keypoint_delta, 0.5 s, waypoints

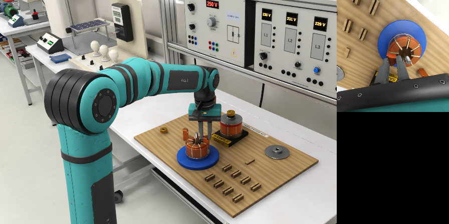R 75 685 1075, -2 100 1, -98 -2 17, 17. Camera 796, -4 47 88, 100 9 0

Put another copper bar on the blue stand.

R498512500484500504518501498
